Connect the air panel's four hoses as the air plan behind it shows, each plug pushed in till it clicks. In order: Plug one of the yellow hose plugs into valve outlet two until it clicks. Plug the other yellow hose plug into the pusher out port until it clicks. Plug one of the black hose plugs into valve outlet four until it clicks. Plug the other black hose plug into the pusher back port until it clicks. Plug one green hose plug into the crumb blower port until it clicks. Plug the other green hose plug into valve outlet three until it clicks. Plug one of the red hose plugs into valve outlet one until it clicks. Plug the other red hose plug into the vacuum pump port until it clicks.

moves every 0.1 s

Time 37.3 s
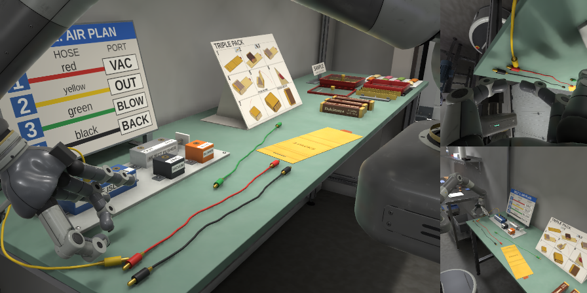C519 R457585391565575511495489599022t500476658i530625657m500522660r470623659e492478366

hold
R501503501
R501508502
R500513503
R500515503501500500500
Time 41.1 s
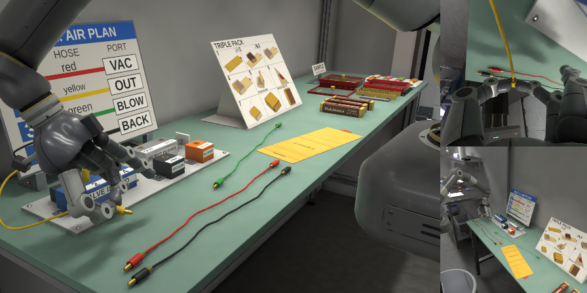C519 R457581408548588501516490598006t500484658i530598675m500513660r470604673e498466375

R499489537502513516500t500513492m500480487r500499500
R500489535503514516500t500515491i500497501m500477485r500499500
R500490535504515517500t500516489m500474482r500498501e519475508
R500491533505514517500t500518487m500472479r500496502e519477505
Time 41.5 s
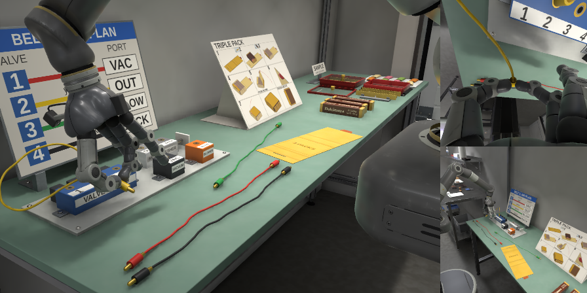C519 R456577424525597498539492592006t500484658i530594676m500513660r470601674e506454381

R500492532507514516500t500520486m500469477e519478505
R500492532508515516500e519480503
R500493530508515516500t500521486m500468476r500498501
R500493529509514515500
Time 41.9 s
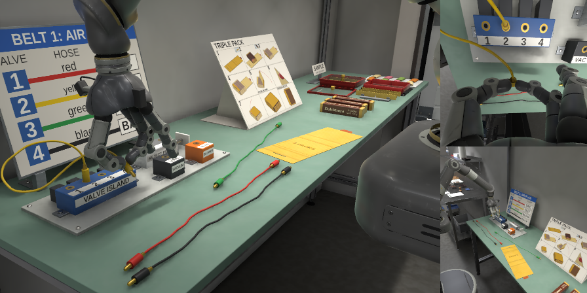C519 R456574438502600506560494580006t500484659i530594676m500513660r470598675e514446383

R500493529510514514500
R500494529511515513500
R499494529512515513500
R498495529513515512500
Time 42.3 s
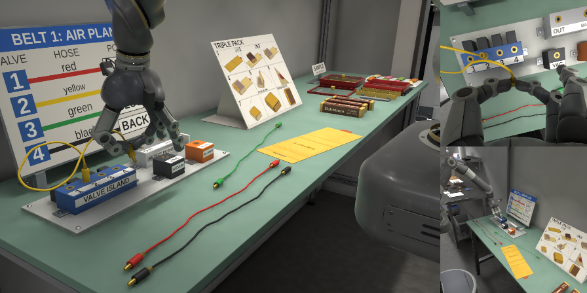C519 R455571451486596524578496563006t500484659i530594676m500513661r470597676e518442380

R498495529514515511500
R498496530514515510500
R498497530515515509500
R498497531515514509500
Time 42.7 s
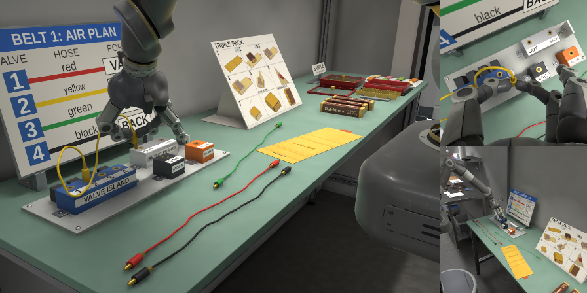C519 R455569465481586547590497543006t500484659i530594676m500513661r470597676e514446372

R497497532516514508500
R497498534516515506500
R496499535516514505500
R495501536515513504500
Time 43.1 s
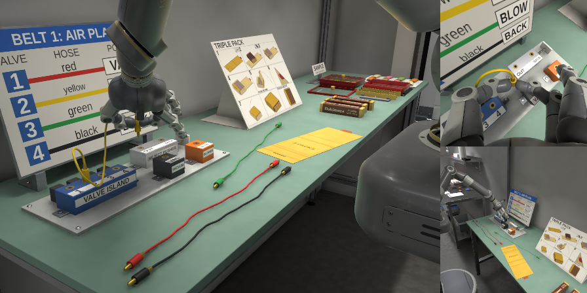C519 R454567482486572568598499521006t500484659i530594676m500513661r470597676e502462361

R496503534513512503500
R496506531511509502500
R497510524508505501500
R499512517505503501500
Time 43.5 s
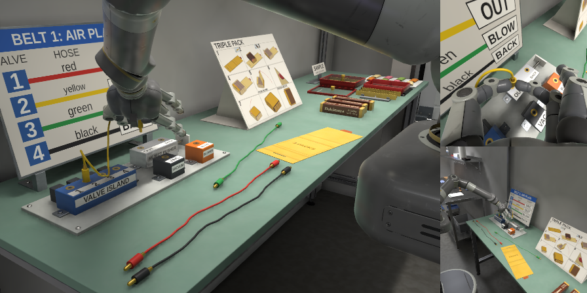C519 R453570494493562578600500509006t500484659i530594676m500513661r470597676e492483357

R500511510m500469478r500499500
R499508504t500519487i500499500m500472480
R499505501t500516490i500496502m500476485r500496501
R500503500t500513493i500495502m500481489r500495502
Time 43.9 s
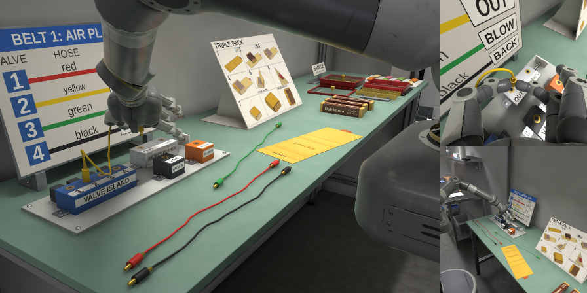C519 R453573496493561579600500509006t500484659i530592677m500513661r470594676e490488358

Rt500512493i500498501m500482490
Ri500501499r500499500
hold
Ri500503499r500502499
R500501500
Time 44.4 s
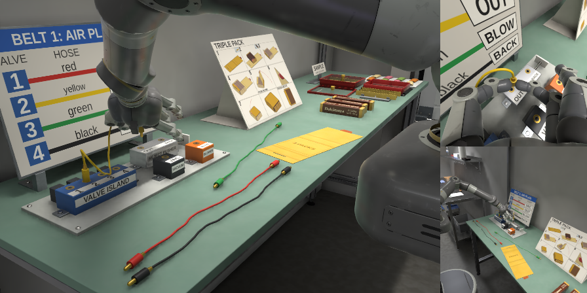C519 R453573496493561579600500509005t500484659i530592677m500513661r470592677e490488358

R499503500
R498506499499500500500e499501503
R498509499e499501504
R498510500
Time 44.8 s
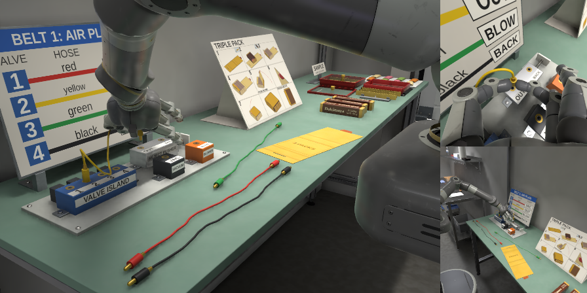C519 R452576496493561579600500509005t500484659i530593677m500513661r470593677e489489359

R499510500
R500509499
R501508500
R501507500
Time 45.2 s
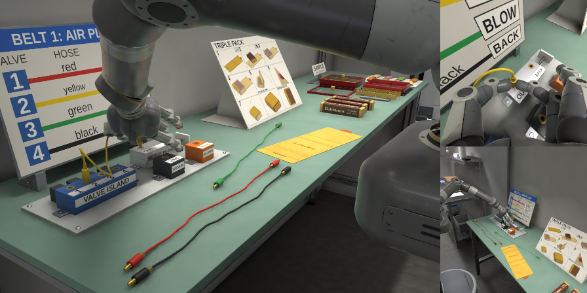C519 R452580496493561579600500509005t500484659i530593677m500513661r470593677e488492360

R500506500
R500505500
R500505500t500514491i500501499m500479486r500501500
Rt500516490m500476484
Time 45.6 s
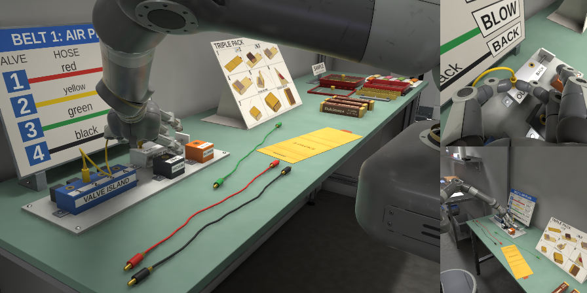C519 R452582496493561579600500509005t500484659i530593677m500513661r470594677e488493360

Rt500517488m500473481
Rt500519487i500501500m500470479
Rt500522484m500466474
R500505500
R500507500
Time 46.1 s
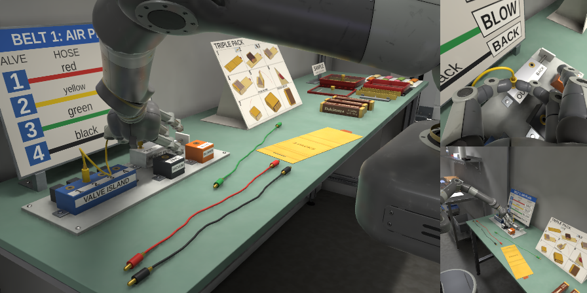C519 R452582496493561579600500509005t500484659i530595676m500513661r470595677e488493360

R500507500
R500507500
hold
hold
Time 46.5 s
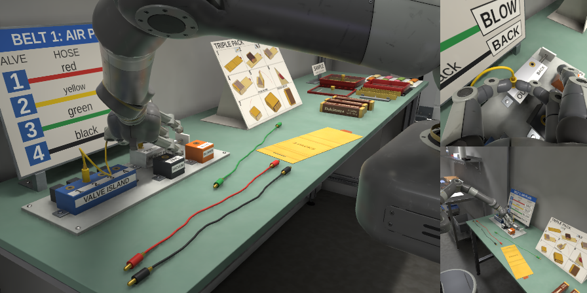C519 R452583496492561579600500509006t500484659i530595676m500513661r470594677e488494360

hold
R500503500t500520486i500503499m500469478r500503498
R500501500t500510492i500514493m500483488r500514492
R500500501t500498498i500524485m500500497r500524486
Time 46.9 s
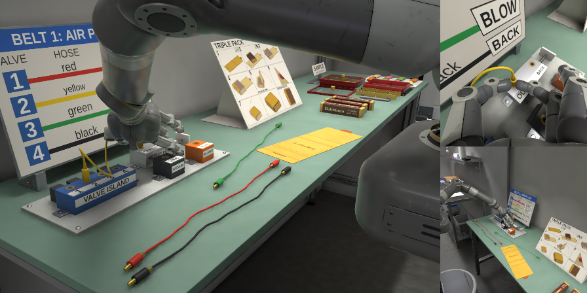C519 R452583496493561579600500509005t500484659i530599675m500513661r470598675e488494360

R500500502t500494499i500521486m500506499r500521487
R500500504498500500500t500494499i500515489m500508499r500516489
R501500505496500499500t500494500i500510492r500507494
R501499505496500499500t500498500m500503501r500505496
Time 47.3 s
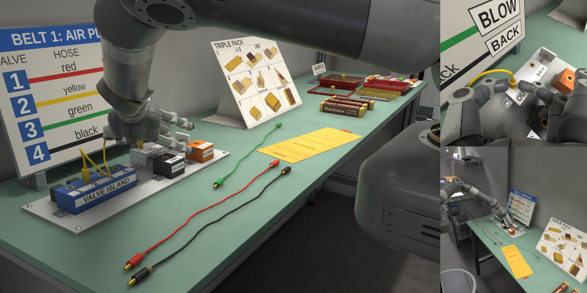C519 R452583497493564577600500509017t500479658i530622660m500519660r470619662e488492363

R501499504497500500500r500505496
R500499502m500499500r500504496
hold
Rr500503497
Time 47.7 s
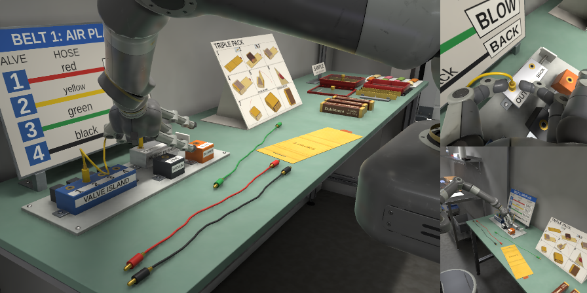C519 R452583498493566575600500509018t500478658i530625657m500520660r470621660e488489366

hold
Rt500504500m500496500
Rt500505500m500495500
hold
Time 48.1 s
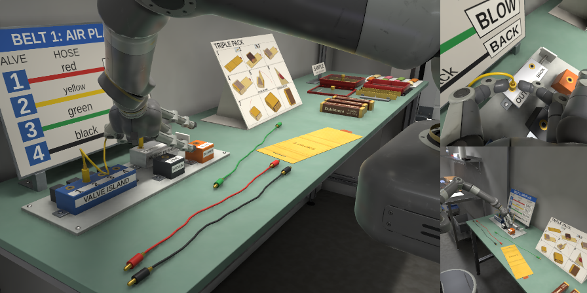C519 R452583498493566575600500509013t500480658i530625657m500517660r470621660e488489366

Rt500498500m500495500
Rt500503498i500499501m500494497r500503497
Rt500511494i500495504m500482490r500499500
Rt500519489i500493506m500473481r500496503
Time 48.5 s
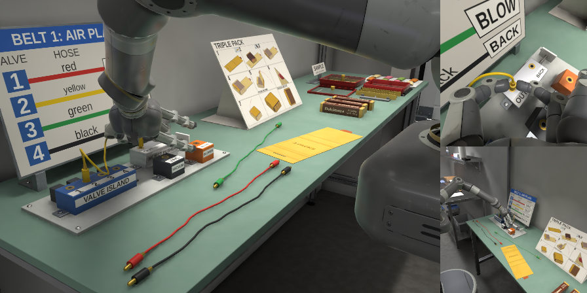C519 R452583498493566575600500509009t500481658i530623658m500513659r470620661e488489366

Rt500521487i500493506m500470478r500494505
Ri500492506r500495504
R500503500i500492506m500470479r500496503
R501507500i500492506r500496503
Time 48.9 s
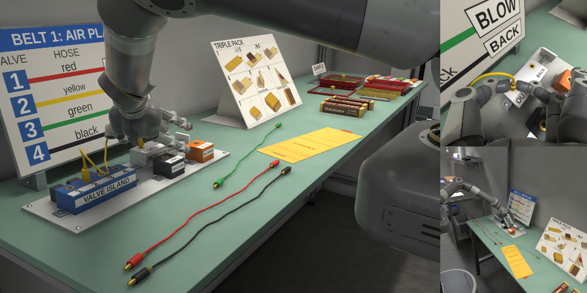C519 R452583498493565575600500509007t500483657i530614666m500513659r470612667e488489366

R501510500i500492505
R501512500i500492505
R501514499
R501515499t500519489i500493504r500499501
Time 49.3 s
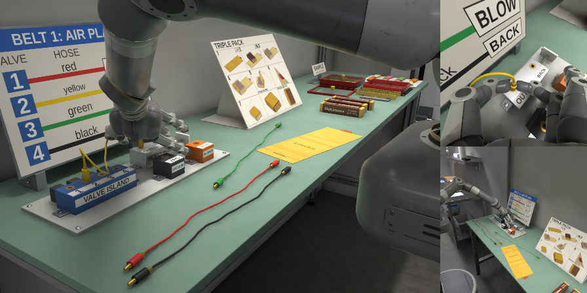C519 R452584498493565575600501509007t500483656i530605671m500513659r470609670e488490366

R501513500
hold
Ri500497501
hold
Ri500497501
Ri500496501
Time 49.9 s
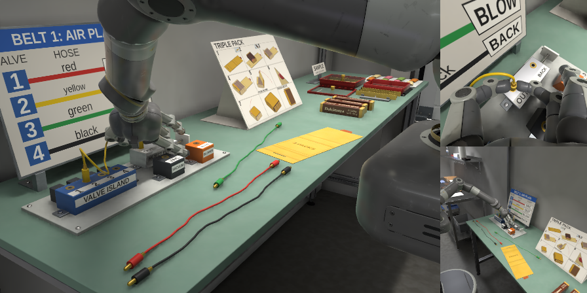C519 R452584498493565575600500509007t500484656i530596675m500513659r470606671e488491367

hold
R501508500
R501505500
R501502500
R501500500
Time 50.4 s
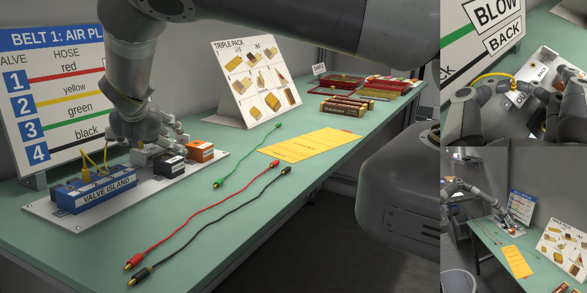C519 R452584498493566575600500509007t500483657i530594676m500513659r470606671e488490366

R501499500
R501499500
R501499500
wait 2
R501500500t500518489i500503499m500473481r500503498
Rt500508495i500512494m500486491r500505496
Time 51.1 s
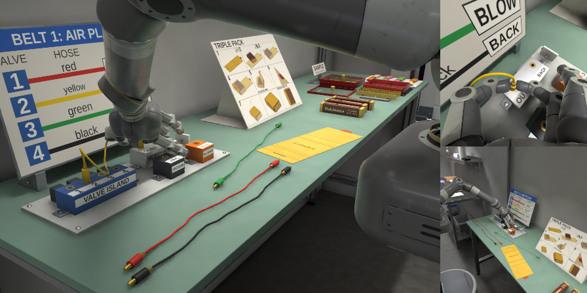C519 R452584498493566575600500509007t500483657i530596675m500513659r470607671e488490366

R501501500t500497500i500522488m500502499r500511491
Rt500493501i500521487m500508501r500511492
Rt500493501i500516489m500510501r500511492
Rt500493501i500511491
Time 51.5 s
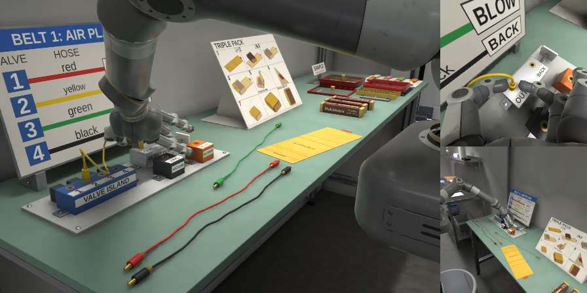C519 R452584498493566575600500509020t500477658i530619662m500521660r470617664e488490366

Rt500496501m500503501r500505496
Rt500499500r500505495
Rt500501500i500502498m500499500r500505495
R500498499r500505496
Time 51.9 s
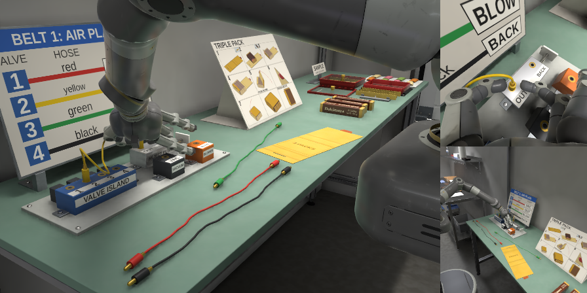C519 R452584498493566575600500509024t500475658i530624657m500522660r470619662e488490366

R500492494r500503497
R501484487
R502476481498498499500r500505496
R503470478496495499500r500505496
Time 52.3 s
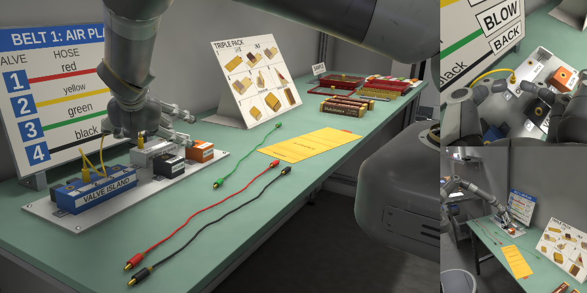C519 R452576492492567574599500512023t500476658i530624657m500522660r470619662e491484362

R504470477493491498500
R505473477491488497500r500505496e529442510
R506474477489486496500e532444514
R506475475487485495500e537445519
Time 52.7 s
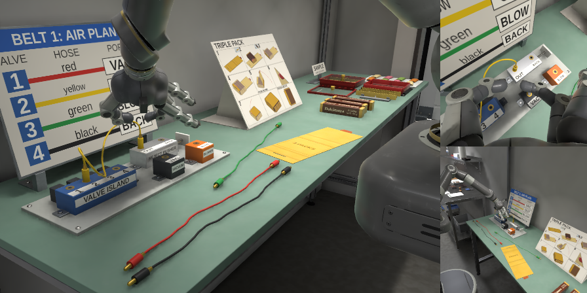C519 R454564481482577561595498530023t500476658i530625657m500522660r470624658e503459364

R506476473487483495500e540449523
R506479473487482494500e540457523
R505482472488482493500
R505486471489481492500
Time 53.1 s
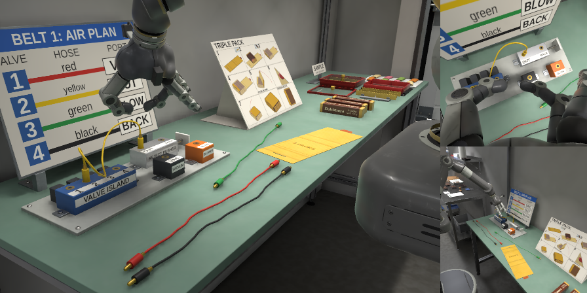C519 R457556468476588541583497555023t500476658i530625657m500522660r470623658e519441373

R506489470490481492500
R506492470491481491500
R506494470492480491500
R505495469493479492500
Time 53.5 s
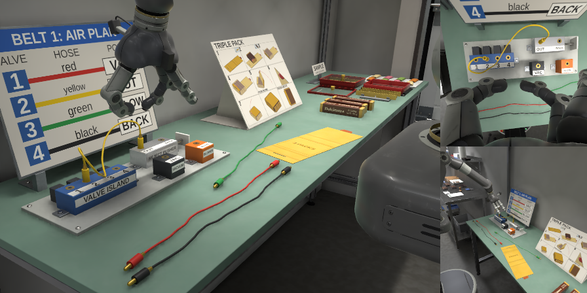C519 R459553454478595524563495578023t500476658i530625657m500522660r470623658e530433377

R506496469495479492500
R506497469497479493500
R505498467498478494500
R506498467499478495500
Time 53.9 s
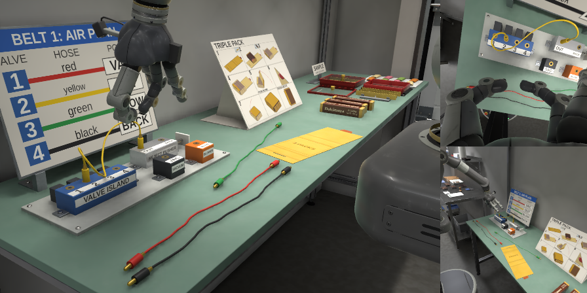C519 R462551439481597513533493594023t500476658i530625657m500522660r470623658e536429377

R506499468499478497500
R506500468500478499500
R507500468501478502500
R507501467500478503500
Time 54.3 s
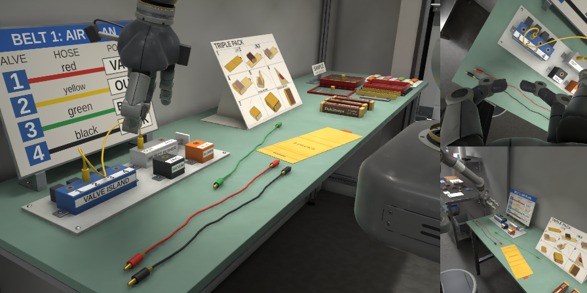C519 R464551425477597508500492600023t500476658i530625657m500522660r470623658e545425377

R507501468500479505500
R506502470500479506500
R507503470499479507500
R508504470497479509500
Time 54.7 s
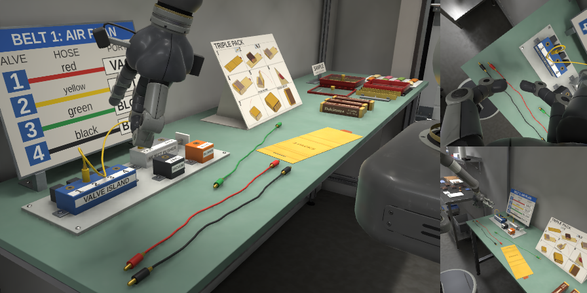C519 R467552411467594498468490594023t500476658i530625657m500522660r470623658e555422379

R507505471496480509500
R506507473496482509500
R505508475495483509500
R505510476494484508500e498501513
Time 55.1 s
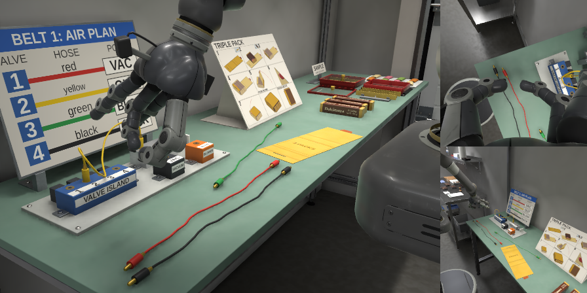C519 R469556399457589483445489583023t500476658i530625657m500522660r470623658e559421381

R505512477494484508500e494503518
R505516479493483509500e487506523
R504520481492484509500e479510527
R503526483491484508500e469516533
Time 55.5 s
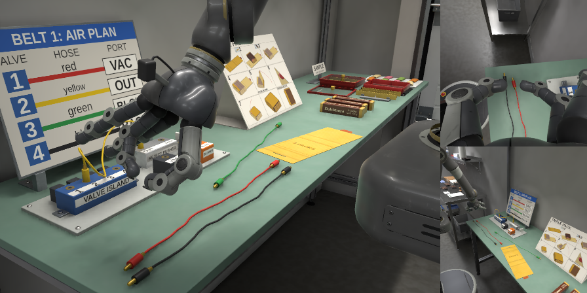C519 R471563389453581464427488567023t500476658i530625657m500522660r470623658e554423390

R502531485490483508500
R501534488490484508500
R500533492491486506500
R500529495493490504500
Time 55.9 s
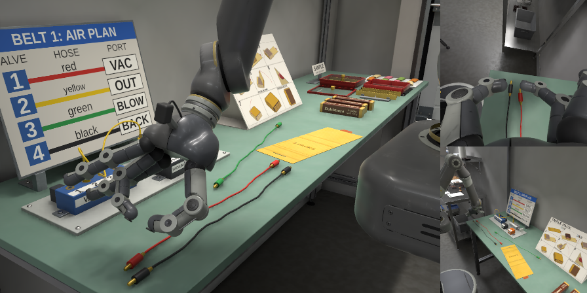C519 R472577383457570443414488550023t500476658i530625657m500522660r470623658e538435408

R499524498496494503500
R499518499498497501500
R500513499
R500508500
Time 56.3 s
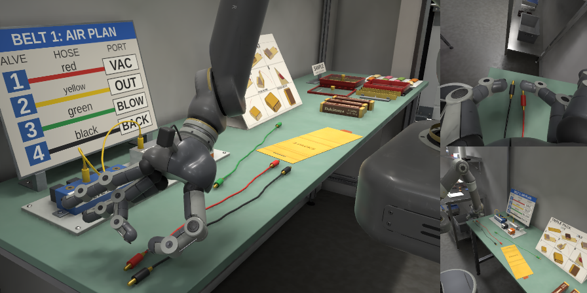C519 R471584383458568440412488547023t500476658i530625657m500522660r470623658e531443416

R500504500
R500502500
hold
hold
hold
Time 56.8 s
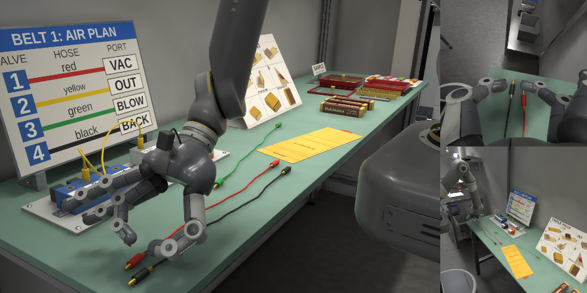C519 R471585383458568440413488547023t500476658i530625657m500522660r470623658e530444416

R500504501500500501500
R500508501500500502500
R500512502501501502500
R500515502502501503500
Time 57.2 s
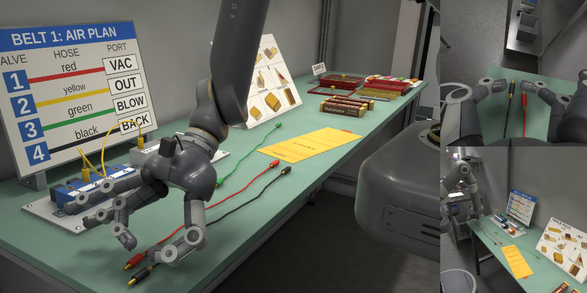C519 R471588383456567440413485547023t500476658i530625657m500522660r470623658e529447419

R500516502
R499515502501500502500
R499513502
R499510501
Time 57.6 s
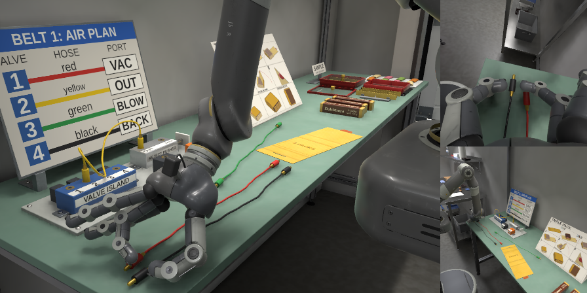C519 R471595384454567441414482547023t500476658i530625657m500522660r470623658e526453424

R499507501
R499504501
R500502500
hold
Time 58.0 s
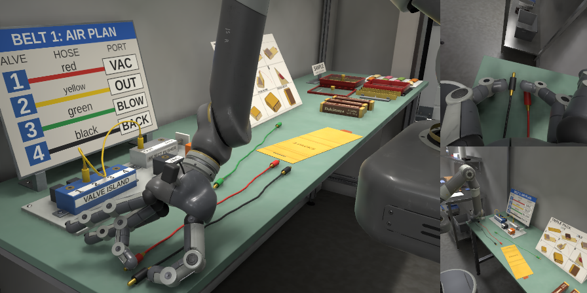C519 R470597384454567441414482547023t500476658i530625657m500522660r470623658e524454425

hold
R500500500
Rt500504501m500496500
Rt500504500m500495500
Rt500504500m500495500
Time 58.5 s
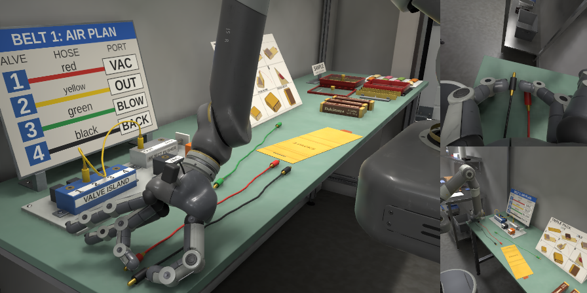C519 R470597384454567442414482547016t500479658i530625657m500519660r470623658e524454425

Rt500504500m500495500
Rm500495500
Rt500503500m500495500
Rt500504500m500495500
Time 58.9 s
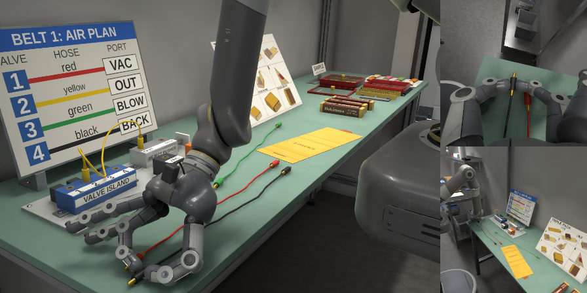C519 R470597384454567442414482547008t500482658i530625657m500513660r470623658e524454425

Rt500504500m500495500
Rt500502498i500499501m500495497r500501499
Rt500508494i500496504m500485490r500498502
Rt500514490i500493506m500475482r500495505
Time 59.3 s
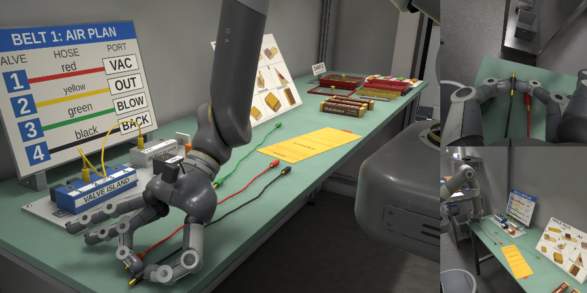C519 R470597384454567442414482547006t500483658i530623658m500512661r470622660e524454425

Rt500514491i500492506m500477484r500491507
Rt500512493i500492506m500481488r500491507
Rt500510494i500492506m500483490r500492506
Ri500492505r500492505
